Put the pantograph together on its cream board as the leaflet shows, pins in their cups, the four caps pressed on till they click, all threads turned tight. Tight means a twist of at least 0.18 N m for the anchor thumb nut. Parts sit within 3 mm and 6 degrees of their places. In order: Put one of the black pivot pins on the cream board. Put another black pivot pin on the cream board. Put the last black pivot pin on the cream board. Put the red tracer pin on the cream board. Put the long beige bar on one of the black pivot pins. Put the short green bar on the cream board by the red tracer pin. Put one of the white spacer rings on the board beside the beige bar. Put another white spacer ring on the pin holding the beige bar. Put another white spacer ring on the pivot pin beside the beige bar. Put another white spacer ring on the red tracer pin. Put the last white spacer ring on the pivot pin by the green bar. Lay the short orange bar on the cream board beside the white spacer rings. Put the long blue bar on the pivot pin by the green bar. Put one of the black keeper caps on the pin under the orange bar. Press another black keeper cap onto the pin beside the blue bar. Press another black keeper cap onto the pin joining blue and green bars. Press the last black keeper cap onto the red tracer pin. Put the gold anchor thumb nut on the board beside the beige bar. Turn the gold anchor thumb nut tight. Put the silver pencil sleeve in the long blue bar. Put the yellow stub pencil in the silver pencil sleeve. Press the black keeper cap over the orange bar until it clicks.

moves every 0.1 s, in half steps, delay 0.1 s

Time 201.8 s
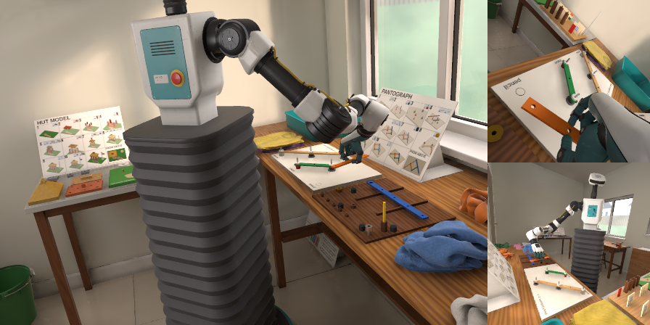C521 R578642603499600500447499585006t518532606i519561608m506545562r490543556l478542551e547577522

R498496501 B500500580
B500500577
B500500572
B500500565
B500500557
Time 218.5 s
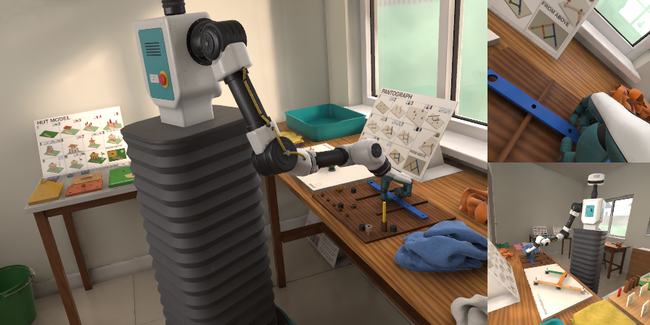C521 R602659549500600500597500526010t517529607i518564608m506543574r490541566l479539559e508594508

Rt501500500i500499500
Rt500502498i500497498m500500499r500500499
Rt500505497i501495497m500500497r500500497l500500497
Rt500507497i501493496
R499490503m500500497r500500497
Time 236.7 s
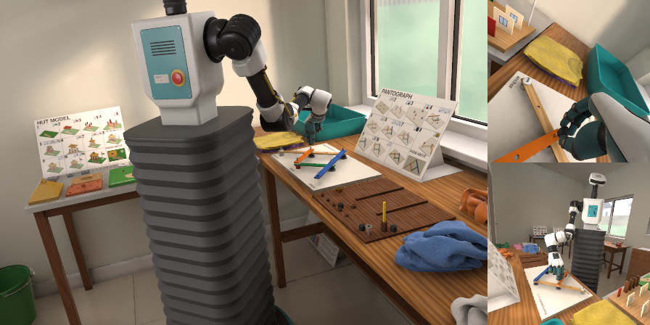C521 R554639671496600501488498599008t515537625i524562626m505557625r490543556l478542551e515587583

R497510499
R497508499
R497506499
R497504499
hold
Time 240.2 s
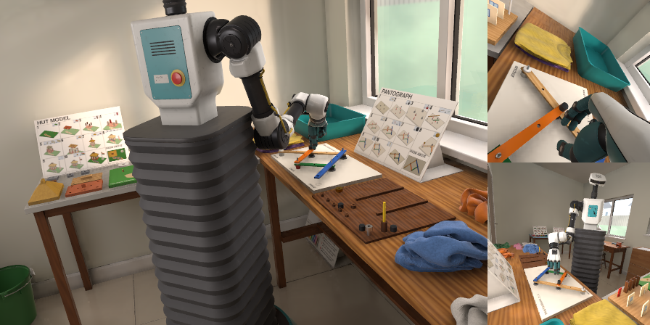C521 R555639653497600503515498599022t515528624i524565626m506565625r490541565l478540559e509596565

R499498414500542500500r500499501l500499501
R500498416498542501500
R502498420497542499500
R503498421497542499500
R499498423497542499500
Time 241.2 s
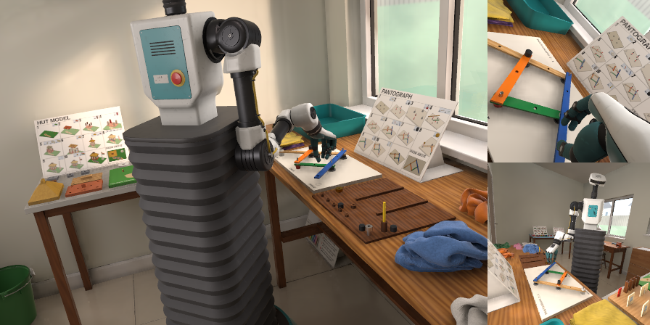C521 R556639614500600503575498567022t515528624i524565626m506565625r490540566l478539560e494600532

R501498427498540501500
R501498427497542499500
R501500427497542499500
R501498427497542499500
R502498424497542499500
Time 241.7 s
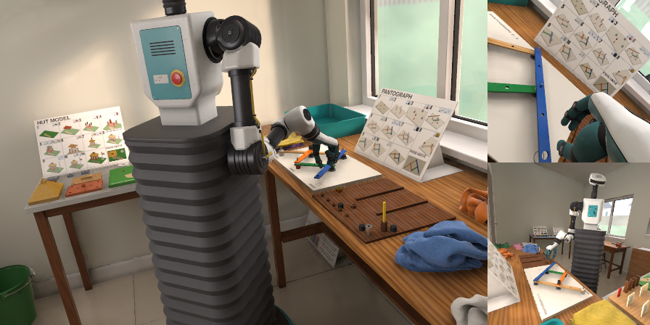C521 R556639594500600502594499534022t515528624i524565626m506565625r490540566l478539560e489597518

R502498424498542501500
R503500421498542501500
R503498421498542501500
R502498420497540499500
R503498417498542501500
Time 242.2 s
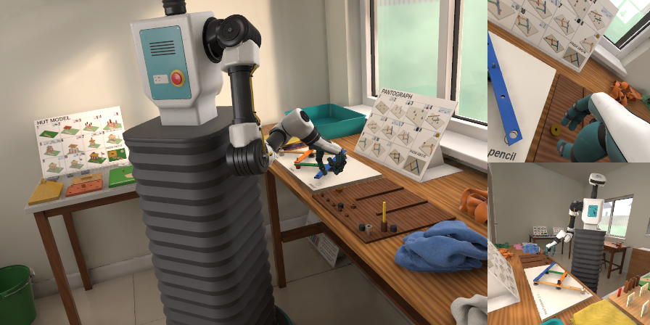C521 R557639575501600501600499501022t515528624i524565626m506565625r490540566l478539560e490592505

R503498412498542501500
R504498410498542501500
R502502406498540501500
R501508409498538501500
R501526431498528501500
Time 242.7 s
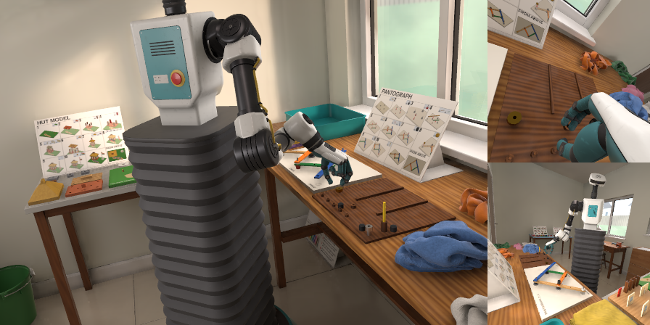C521 R558639555500600501596500471022t515528624i524565626m506565625r490540566l478539560e496584493

R500540462498516501500
R499534489
hold
R499500503
hold
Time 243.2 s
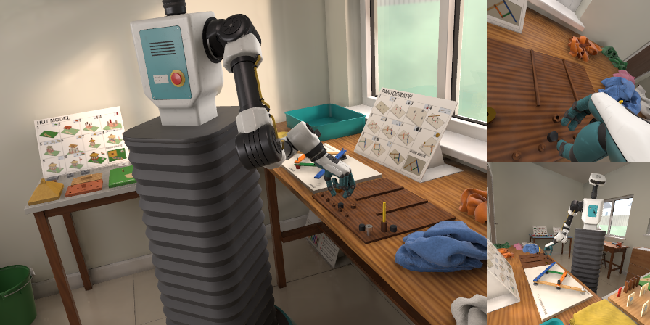C521 R558645548500600500592500461022t515528624i524565626m506565625r490540566l478539560e498580488

hold
hold
hold
R501498506
hold
hold
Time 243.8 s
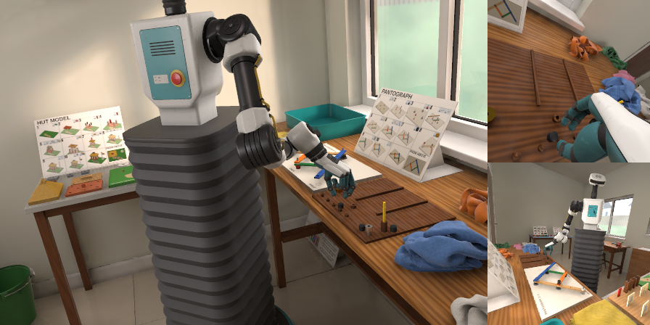C521 R558645548500600500592500461022t515528624i524565626m506565625r490540566l478539560e498580488

hold
R500520504
R501540506
R501548506
R500538504499500498500
R499522503
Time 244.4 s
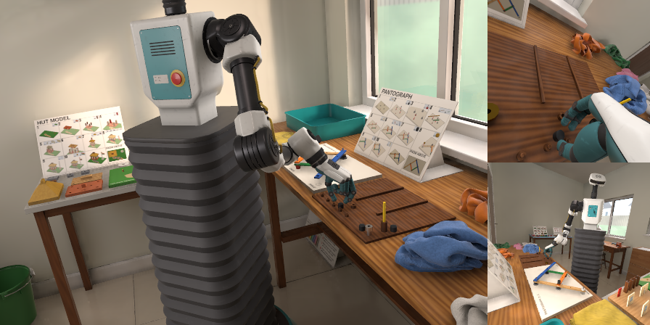C521 R558652549500600500592500461022t515528624i524565626m506565625r490540566l478539560e496583491

hold
hold
hold
R499500503t500504500i500494500m500495500
hold
R499500503t500504500i500493499m500495500
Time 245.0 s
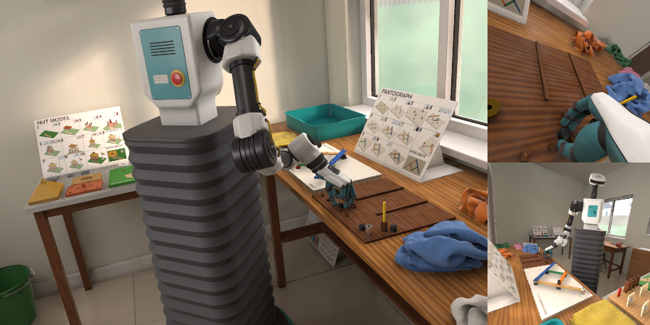C521 R558655549500600500592500461016t515531624i524561626m506562625r490540566l478539560e495584493

Rt500504500i500493499m500495500
Rt500499500i500498500m500495500
Rm500495500
Rt501507499i499497499m500498499
Rt502517495i498493497m500495497r500501498l501500498
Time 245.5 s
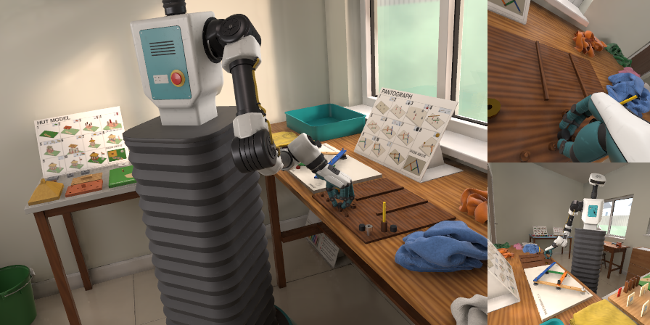C521 R558655549500600500592500461013t515530624i524558626m506557626r490540566l478539560e495584493

Rt502518495i498493497r500500497
R499488503t501518494i498491497m500493496r500500497l501501497
R499472503i498491497m500492496r500500497
R499450503500496500500r500500497l501500497
R499430503500488500500m499492496r500500497l500500498
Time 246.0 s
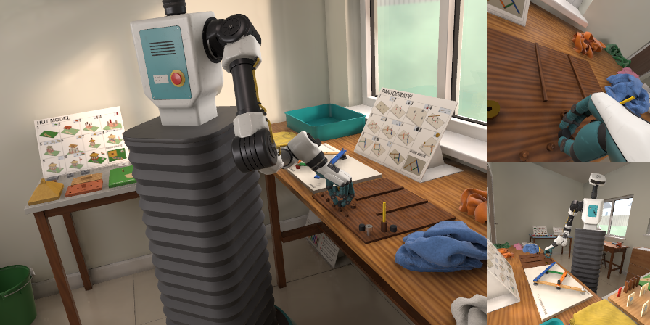C521 R558652549500600500592500461009t515534624i524557625m507558625r490540562l479540556e495583492

R504422518500480500500
R509424542500474500500r500501497l500500498
R517442574500470500500t502518494l500501498
R523466600500466500500m500492496r500501497l500501498
R525486614500464500500i498491496l500501498
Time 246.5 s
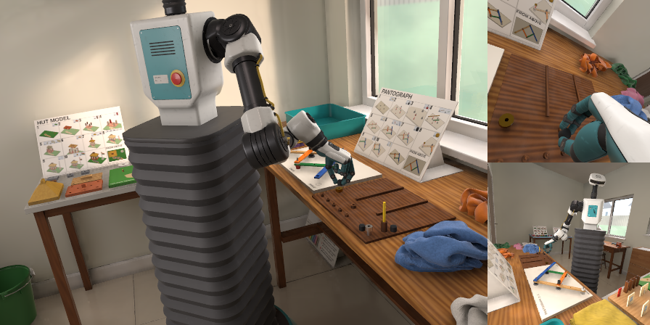C521 R561636560500600500598500482009t515534624i524557625m506558625r490541558l479540553e503582492

R525496619500464500500r499501498
R526498616499462498500
R526498616499460498500t502519493i498490497m500491496r500502499l500501499
R525498614500458500500t502521491i498489496m500490495
R525498614500460500500t502524490i498488495m500489494
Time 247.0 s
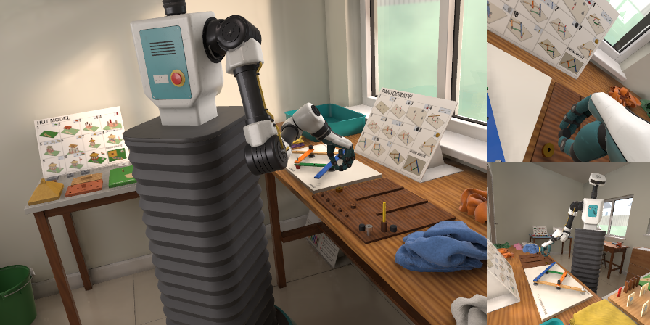C521 R567636585500600499599500510009t515534624i524557625m506558625r490542556l478541551e502593510

R527498613502460499500
R526496616502460499500t502523491m499488494r499500500
R525496614502458499500i497489496
R526496616500458500500
R525498614500460500500
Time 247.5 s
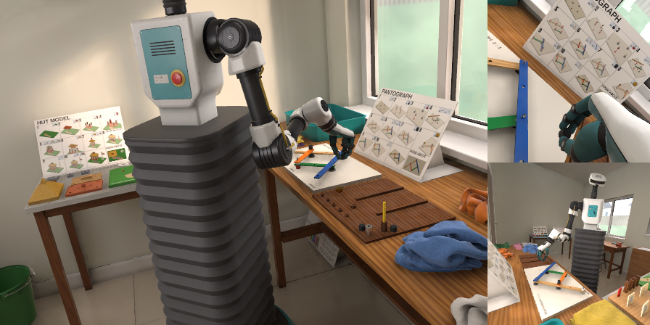C521 R574636614500600500589500546008t514535624i524557625m506559625r490543556l478542551e509599537

R525496614502462499500
R525498614502464499500
R525496614502464499500
R525496608500468500500
R523496600502472499500
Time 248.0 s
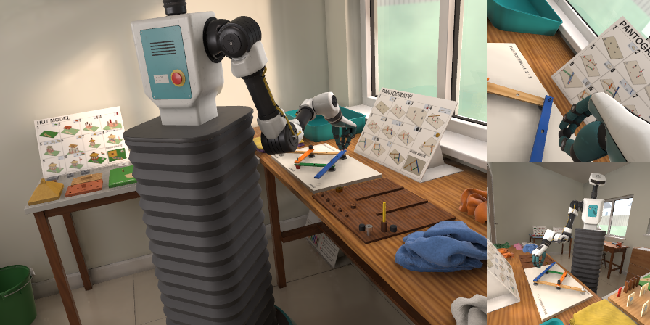C521 R580636639500600500573500568008t514535624i524557625m506559625r490543556l478542551e515597556

R519498586502478499500
R515498568502482499500
R509496547500488500500
R504496522
Rt503519493i498490496m499489495
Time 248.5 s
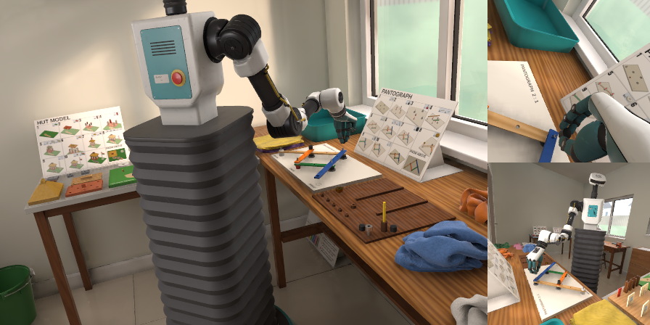C521 R585636657500600500561500579008t514535624i524557625m506559625r490543556l478542551e521589574

Rt503515495i498492497m499491496
hold
hold
R497496499
R496496497
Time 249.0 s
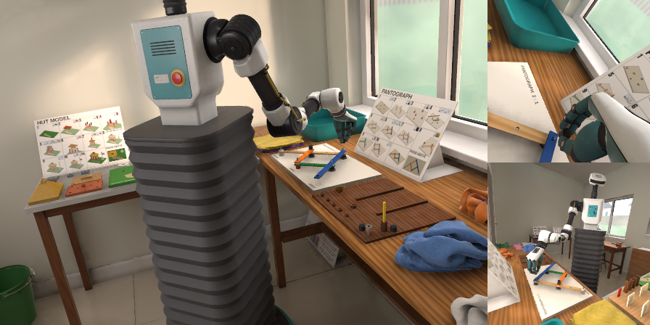C521 R585636656500600500561500579009t515534624i524557625m505558625r490543556l478542551e521589574

R496496495
Rt501517494i498491497
R496496497
Rt501518494
Ri498490496
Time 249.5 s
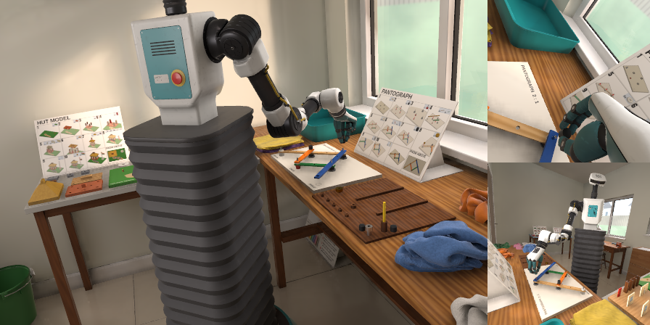C521 R584636656500600500561500579009t515534624i524557625m505558625r490543556l478542551e520589574

R497498499502500499500
R496506500506500499500
R494516501508500498500
R495522498506500499500
R496520500
